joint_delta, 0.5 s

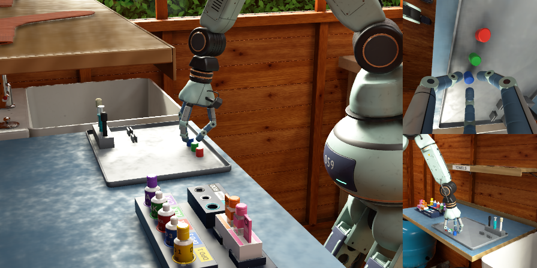R joints 29 27 121 31 18 -45, 395 -204 33, 20 0 -98, 95 -23 19, 31, tips 0 -24 146, 21 12 147, -20 11 146. Torso joints 286. Base. Camera 778 1164 512, -27 -91 -32, -96 29 -1

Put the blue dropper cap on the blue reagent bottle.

R499512499520490479501t500500500i500500500m500500500 B500500500
